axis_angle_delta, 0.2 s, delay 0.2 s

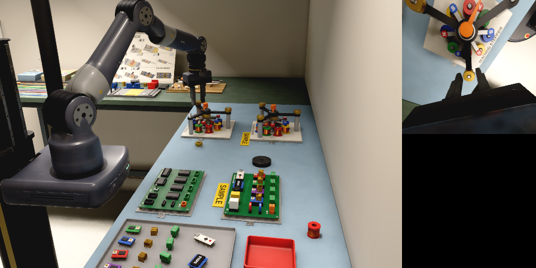R 342 523 94, 1 0 -100, -75 -66 -1, 33. Base. Camera 570 -952 540, -14 92 -37, 99 14 -3

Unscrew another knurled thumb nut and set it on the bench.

position: 0.0 0.0 0.0; rotation: 0.00 0.00 -1.00 42.5; gripper: 0.0
base: 0.0 0.0 0.0
